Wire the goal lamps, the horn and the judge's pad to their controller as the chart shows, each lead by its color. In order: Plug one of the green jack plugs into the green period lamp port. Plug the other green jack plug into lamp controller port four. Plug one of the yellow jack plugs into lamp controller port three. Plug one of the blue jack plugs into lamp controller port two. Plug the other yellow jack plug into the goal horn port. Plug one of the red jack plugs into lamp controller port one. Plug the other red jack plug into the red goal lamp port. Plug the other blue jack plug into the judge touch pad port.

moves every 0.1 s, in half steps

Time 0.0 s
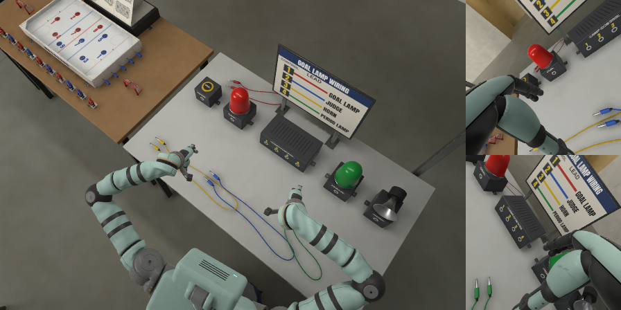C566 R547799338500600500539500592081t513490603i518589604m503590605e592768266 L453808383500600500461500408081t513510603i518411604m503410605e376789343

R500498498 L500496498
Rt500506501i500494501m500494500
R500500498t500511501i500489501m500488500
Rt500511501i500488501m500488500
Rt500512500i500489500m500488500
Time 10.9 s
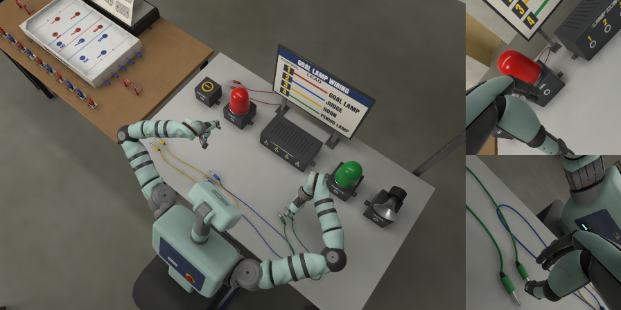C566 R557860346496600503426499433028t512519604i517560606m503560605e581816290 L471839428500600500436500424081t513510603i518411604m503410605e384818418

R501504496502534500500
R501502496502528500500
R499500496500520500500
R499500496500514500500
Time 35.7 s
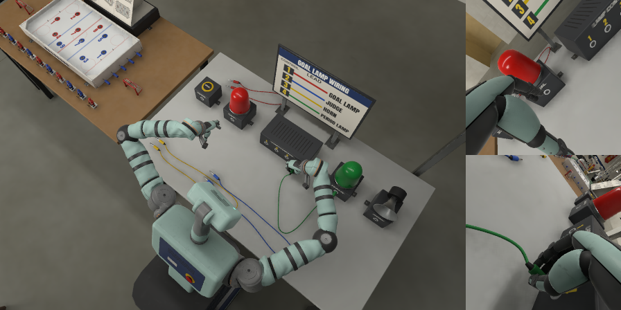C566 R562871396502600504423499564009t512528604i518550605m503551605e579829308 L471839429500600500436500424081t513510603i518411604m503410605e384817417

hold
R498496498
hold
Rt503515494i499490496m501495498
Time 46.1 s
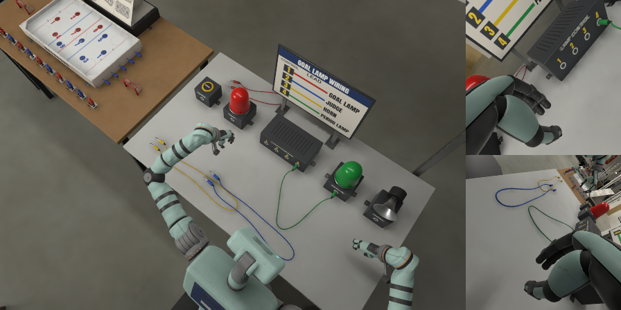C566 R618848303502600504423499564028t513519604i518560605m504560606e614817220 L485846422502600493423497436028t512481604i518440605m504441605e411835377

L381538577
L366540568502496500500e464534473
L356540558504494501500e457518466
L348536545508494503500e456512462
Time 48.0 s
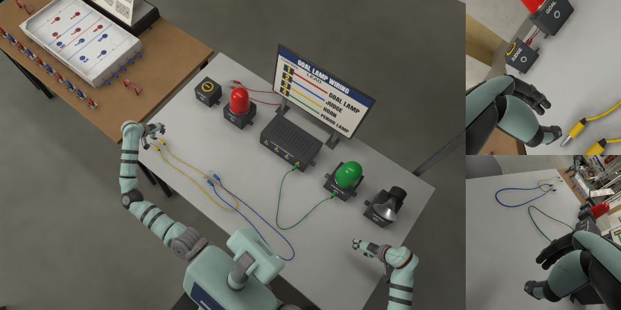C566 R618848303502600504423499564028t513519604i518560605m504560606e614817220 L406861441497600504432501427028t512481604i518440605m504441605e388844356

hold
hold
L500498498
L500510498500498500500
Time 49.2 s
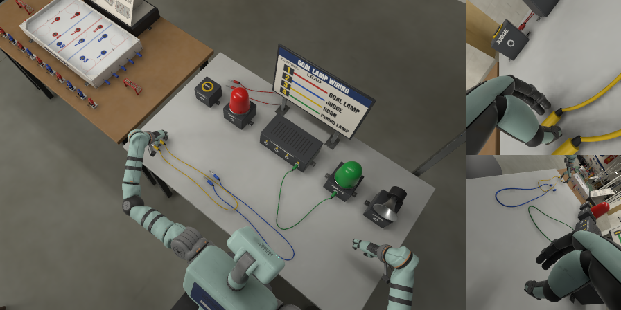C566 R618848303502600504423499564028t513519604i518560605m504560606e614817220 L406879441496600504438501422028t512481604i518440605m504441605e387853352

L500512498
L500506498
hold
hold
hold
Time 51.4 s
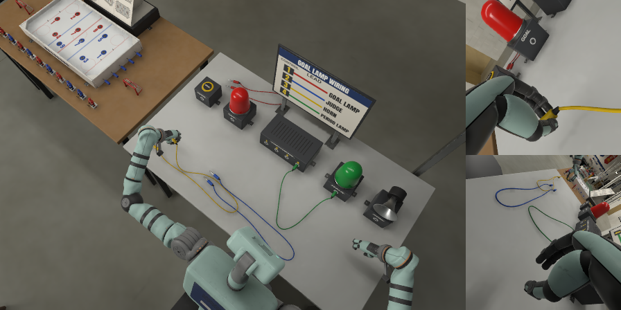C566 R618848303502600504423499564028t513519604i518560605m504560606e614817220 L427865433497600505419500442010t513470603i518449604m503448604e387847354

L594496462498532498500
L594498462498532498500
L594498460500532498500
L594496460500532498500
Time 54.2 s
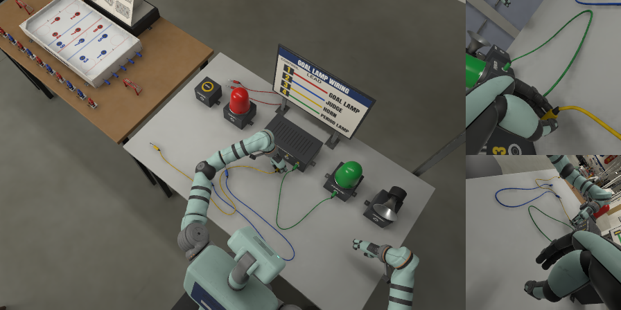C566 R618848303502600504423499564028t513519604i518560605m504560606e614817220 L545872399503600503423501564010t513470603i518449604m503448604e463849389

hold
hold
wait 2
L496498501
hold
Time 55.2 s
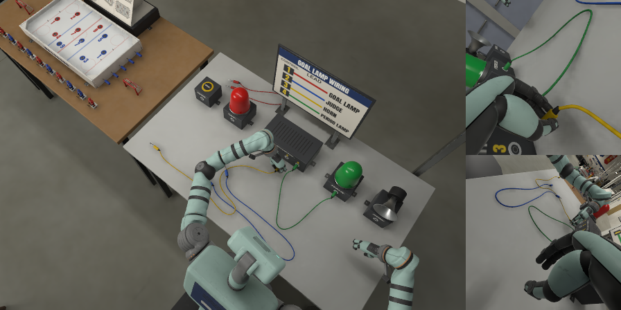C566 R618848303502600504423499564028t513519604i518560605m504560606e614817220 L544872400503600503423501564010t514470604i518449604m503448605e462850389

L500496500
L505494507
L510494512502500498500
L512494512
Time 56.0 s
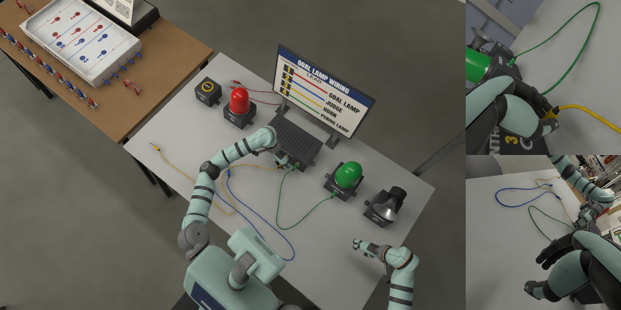C566 R618848303502600504423499564028t513519604i518560605m504560606e614817220 L548871404504600504423501564010t514470604i518449604m503448605e468848388

L503496507
L503496507
L503498505
hold
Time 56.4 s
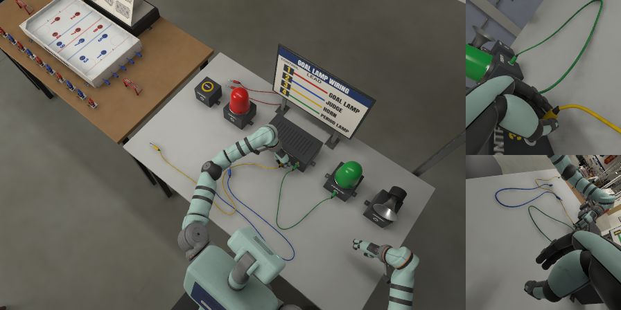C566 R618848303502600504423499564028t513519604i518560605m504560606e614817220 L550871405504600504423501564010t514470604i518449604m503448605e470848388

hold
hold
L499496504t502480491i499514495m501507497
L503496509t504468482i499522490m501512494
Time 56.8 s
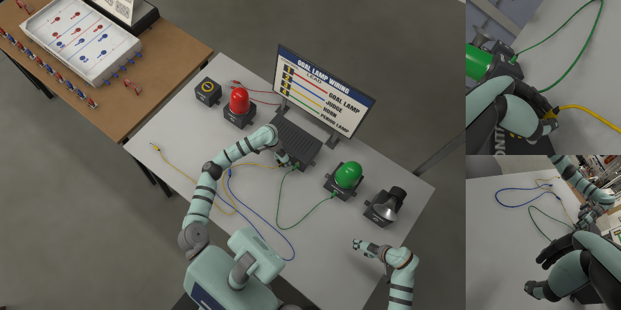C566 R618848303502600504423499564028t513519604i518560605m504560606e614817220 L550871406504600504423501564009t514470603i517449604m504449604e470847388

L505496509t505465478i499525488m501514493
L506496511i499525487
L506498513t504466478i499526487
L506500513
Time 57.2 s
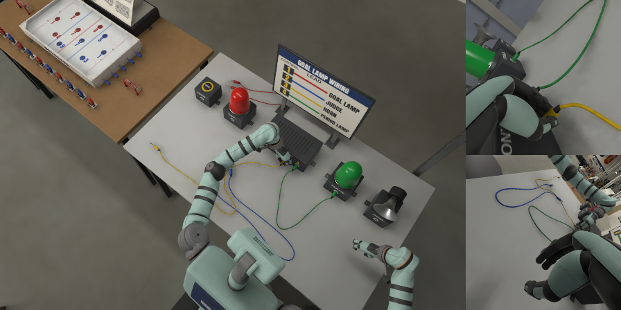C566 R618848302502600504423499564028t513519604i518560605m504560606e614817220 L551871408504600504423501564007t515468603i518449605m506449604e474846387

L506498513t503466479
L507498516
L509500518
L509500516
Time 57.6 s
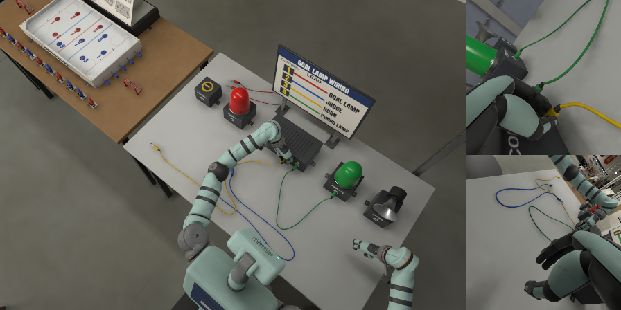C566 R618848302502600504423499564028t513519604i518560605m504560606e614817220 L553871411504600503423501564007t516468603i518449605m506448605e477845386

L508498514
L506500513
hold
hold
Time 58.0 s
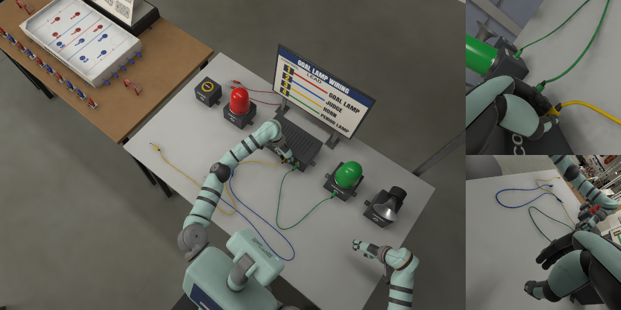C566 R618848302502600504423499564028t513519604i518560605m504560606e614817220 L554871411504600504424501564007t518468603i519449605m506448605e480844385

L504500511
hold
L503500507
L500500502
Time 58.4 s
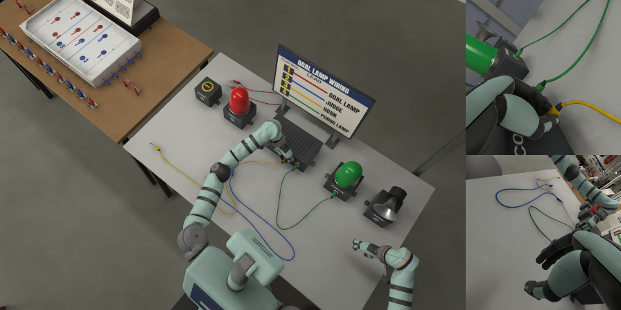C566 R618848302502600504423499564028t513519604i518560605m504560606e614817221 L554871411504600504424501564007t518468603i519449605m506448605e480844385

L497498495
L497498493
L495498491
Lt502466478i498526486m498513494
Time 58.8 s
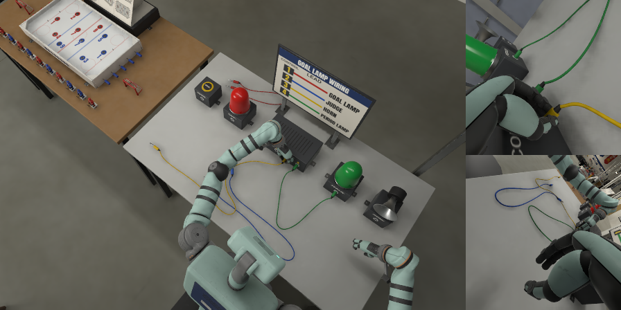C566 R618848303502600504423499564028t513519604i518560605m504560606e614817220 L554871410504600504423500564007t516469603i518449605m506449605e477845386

hold
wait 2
Lt504466479i499525487
Lt502482492i499513495m500506497
Lt500501500i501500500m501500500
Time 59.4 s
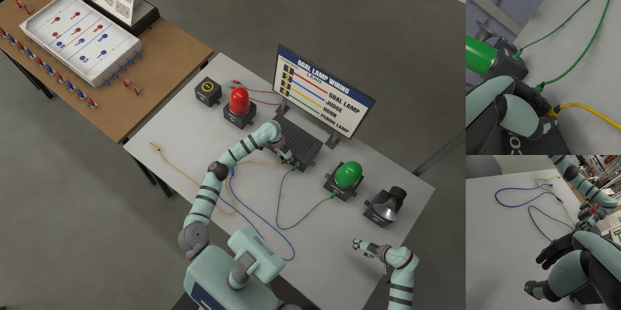C566 R618848303502600504423499564028t513519604i518560605m504560606e614817220 L553871410504600504423501564007t515469603i517449605m503449605e477845386

Li501499500m500499500
Lt500501500i501498500m500498500
Lt500500499i500498500m500498500
Lt500502499i500497500m500496500
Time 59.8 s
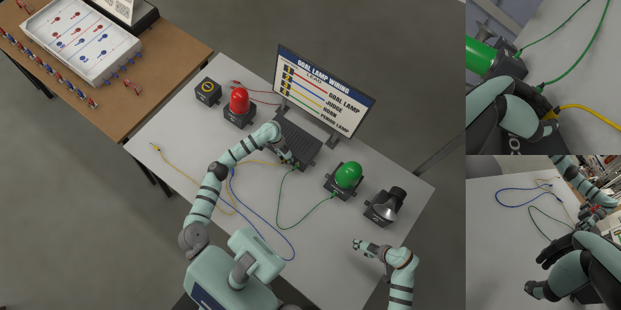C566 R618848303502600504423499564028t513519604i518560605m504560606e614817220 L553871410504600504423501564013t515472603i518447605m504446605e477845386

Lt499509500i500493500m500493500
Lt499511501i500494500m500495500
Lt498508501
Lt499503501
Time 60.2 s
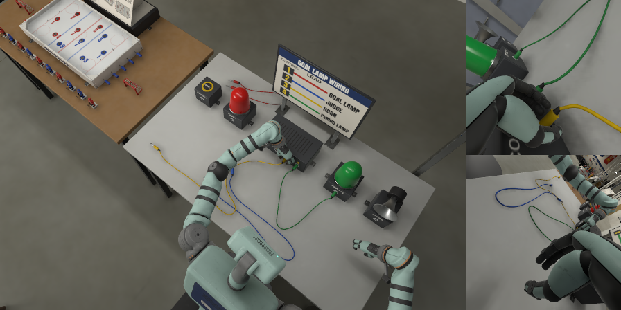C566 R618848302502600504423499564028t513519604i518560605m504560606e614817220 L553871410504600504423501564029t513482604i518441605m504441605e477845386

hold
hold
L493478495
L484458489
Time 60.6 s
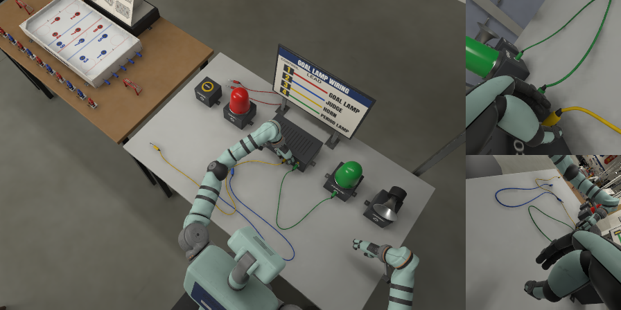C566 R618848303502600504423499564028t513519604i518560605m504560606e614817220 L553868409504600504423501564029t513482604i518440605m504441605e476845387

L467444482500494500500
L449438477500484500500
L429452477500476500500
L412472481498474500500
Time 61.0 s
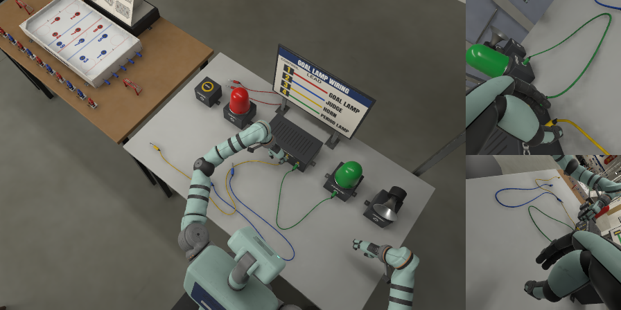C566 R618848302502600504423499564028t513519604i518560605m504560606e614817220 L543858406504600506416500555029t513481604i518440605m504441605e462841390

L403490485498472500500
L403502487498470500500
L402506489496470499500
L400508491496472499500
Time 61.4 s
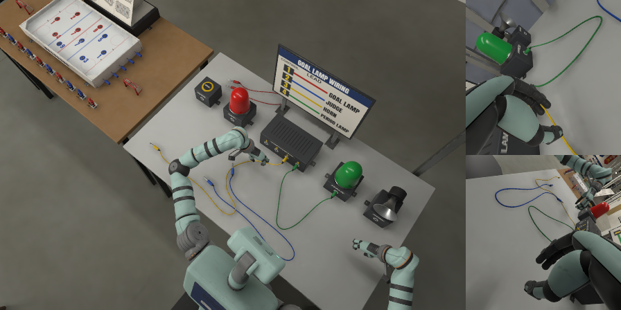C566 R618848303502600504423499564028t513519604i518560605m504560606e614817220 L519858403503600506405501532029t513481604i518440605m504441605e436841388

L400508491498472502500
L402508489498470502500
L412508491498474500500
L424506493498478500500
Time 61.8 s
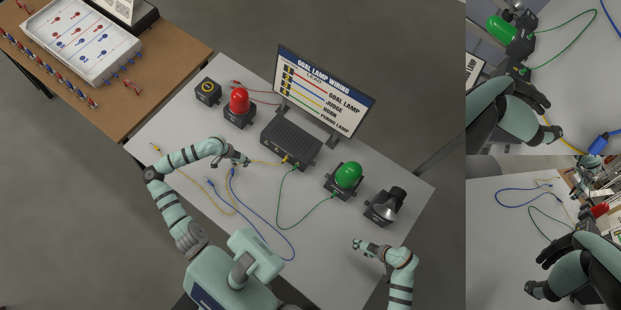C566 R618848303502600504423499564028t513519604i518560605m504560606e614817220 L500860401503600506401502512029t513481604i518440605m504441605e412831377

L443504492498484502500
L461502493500490502500e487398449
L478500496500494502500e501434470
Le501484492
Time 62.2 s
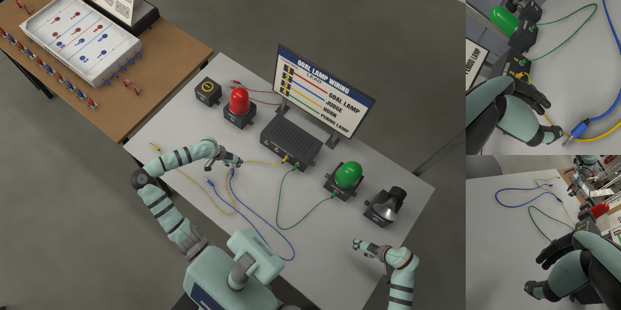C566 R618848302502600504423499564028t513519604i518560605m504560606e614817220 L493861400501600505400501505029t513481604i518440605m504441605e406810366

L494498497500500500500
hold
hold
hold
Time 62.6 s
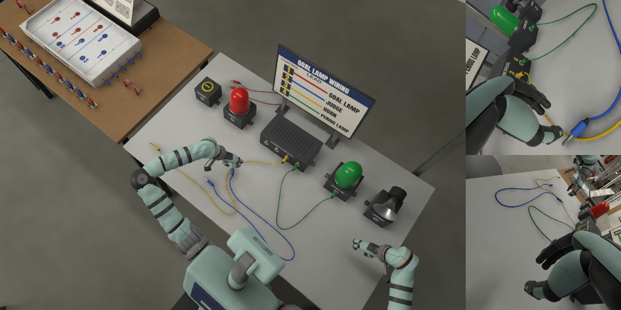C566 R618848303502600504423499564028t513519604i518560605m504560606e614817220 L493861401501600505400501505029t513481604i518440605m504441605e407809365

hold
L495498495
L493498493
hold
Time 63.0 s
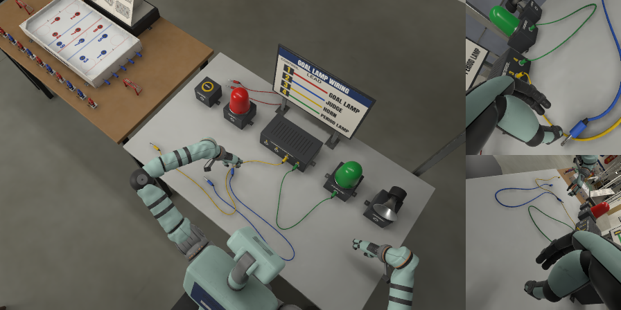C566 R618848303502600504423499564028t513519604i518560605m504560606e614817220 L493861400501600505400501505029t513481604i518440605m504441605e407808364

hold
hold
L496512497t499497500i500502500m500502500
L497526495500498500500t500497500m500501500
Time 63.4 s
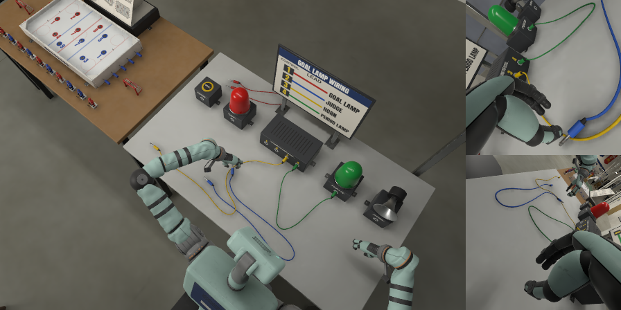C566 R618848303502600504423499564028t513519604i518560605m504560606e614817220 L493863400501600505400501505028t513481604i518441605m504441605e407808364

L497538495500496500500t500492499i500505499m500502500
L497546493t500499500i500501500m500500501
L497548495500498500500t500494499i500503499m500502500
L496542497t500502500i500500501m500501500
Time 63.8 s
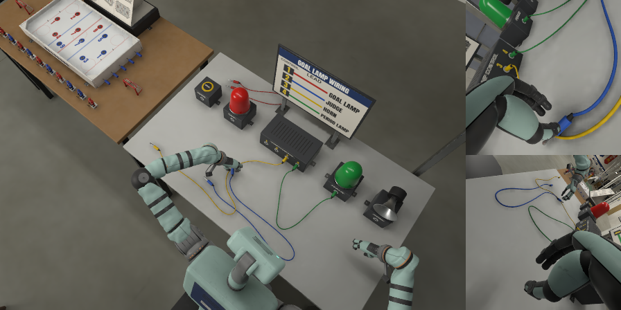C566 R618848303502600504423499564028t513519604i518560605m504560606e614817220 L493874400501600505400501503019t513475604i518444605m504443605e406813367

L497536495500498500500
L497530495
L496522497
L496514497
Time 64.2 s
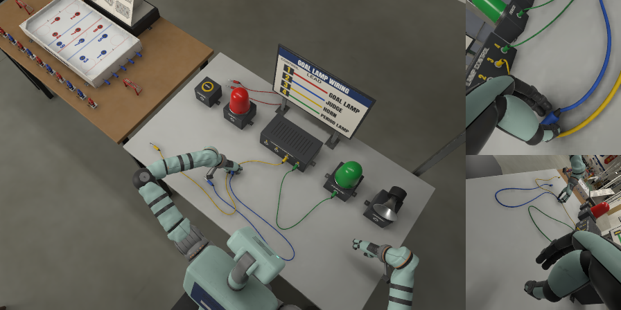C566 R618848303502600504423499564028t513519604i518560605m504560606e614817220 L493880399501600505400501502022t513478604i518444606m504443605e406819369

hold
Li500499500
L494504499500500500500
Li500498500
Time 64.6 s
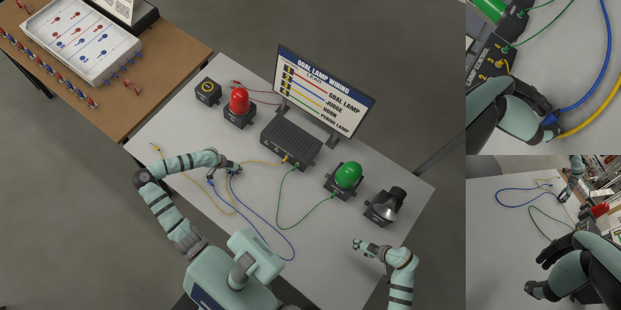C566 R618848302502600504423499564028t513519604i518560605m504560606e614817220 L493881399502600505400501502022t513478604i518444605m504443605e405819369

hold
Lt500499501i500502500m500503500
Lt500497500i500504500m500505500
hold
Lt500496500i500505500m500505500
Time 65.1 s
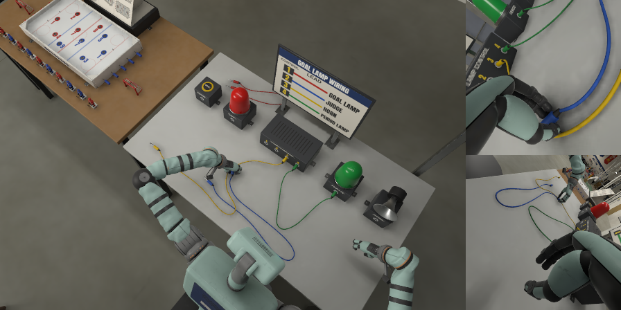C566 R618848302502600504423499564028t513519604i518560605m504560606e614817220 L493881399501600505400501502018t513477604i518446605m504448605e405819369

Li500505500m500504500
Lt500496500
Lt500496500
Lt500497499i500503499
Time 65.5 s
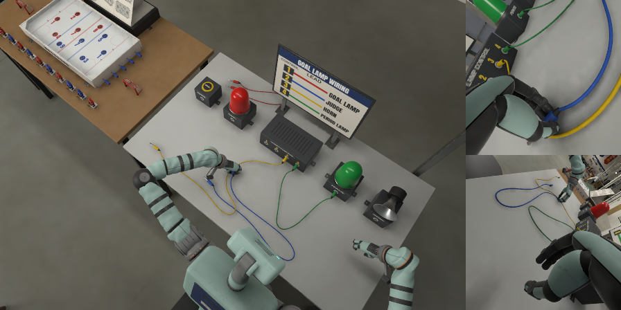C566 R618848302502600504423499564028t513519604i518560605m504560606e614817220 L494880399502600505400501502012t513474605i518449606m504450606e406819369

L492504499t501492498i500506498m500503499
Lt501488496i500509497m500505498
Lt501488496
Lt501487496m500506497
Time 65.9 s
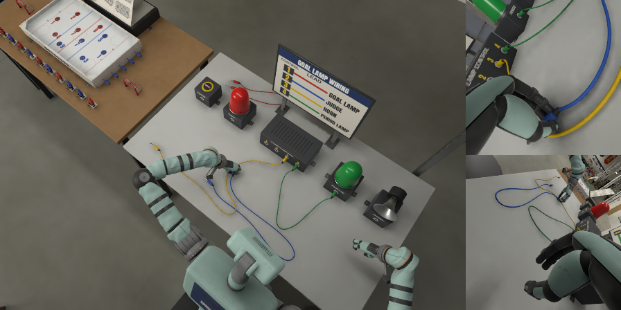C566 R618848302502600504423499564028t513519604i518560605m504560606e614817220 L493881399501600505400501502009t513473604i518451605m504451605e406819369

hold
hold
L496484497
L498462498500502500500
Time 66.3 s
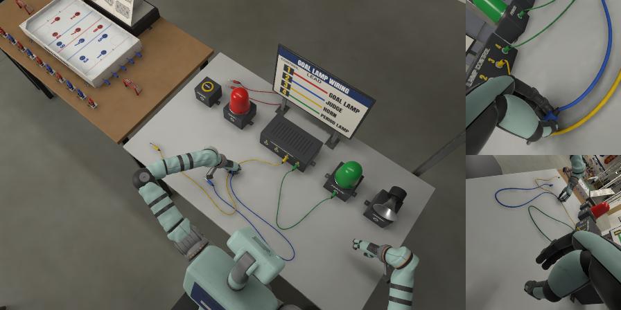C566 R618848303502600504423499564028t513519604i518560605m504560606e614817220 L493880399501600505400501502009t513473604i518451605m503451605e406818369

L506442499500512500500
L517436497500522500500e505558527
L535448496500528500500e524596549
L553462497500532500500
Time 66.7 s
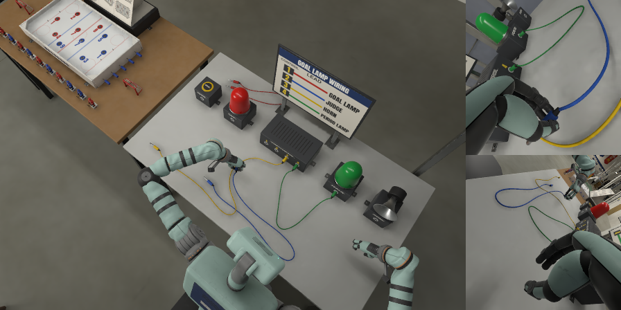C566 R618848302502600504423499564028t513519604i518560605m504560606e614817220 L499867399502600505402501519009t513473604i518451605m503451605e408827373

L567478499500532500500
L573490499500532500500
L573496500502534500500
L570500504502534500500
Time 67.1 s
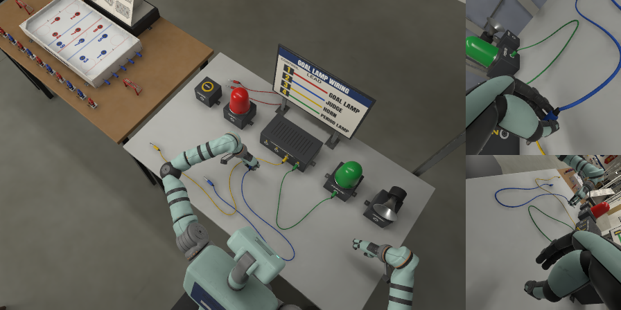C566 R618848303502600504423499564028t513519604i518560605m504560606e614817220 L516865400503600504410501544009t513473604i518451605m503451605e427841385

L567506514500532500500
L563512521500530498500
L554518528502526498500
L541520532502518498500
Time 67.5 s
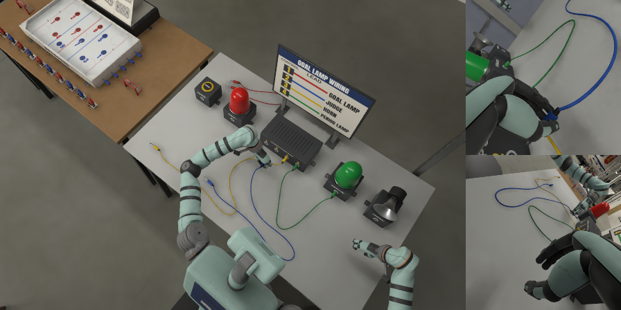C566 R618848303502600504423499564028t513519604i518560605m504560606e614817220 L529869405503600503422501562009t513473604i518451605m503451605e447846389

L527516529502508498500
L516512523
L508508514
hold
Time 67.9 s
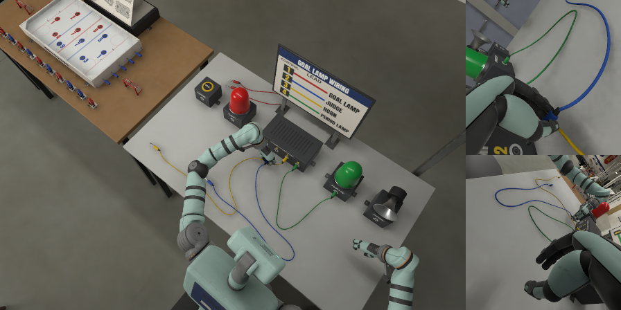C566 R618848303502600504423499564028t513519604i518560605m504560606e614817220 L533872409504600503423501564009t513473604i518451605m503451605e455848389

hold
L496496499
L496496499500500500500
hold
L503496505500502500500
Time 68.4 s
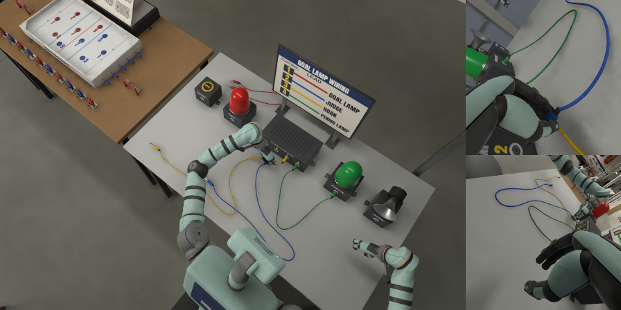C566 R618848303502600504423499564028t513519604i518560605m504560606e614817220 L533872409504600504423501564009t513473604i518451605m503451605e455848389

L510494512498506502500
L512494512498508502500
L510494510500508502500
L509496508
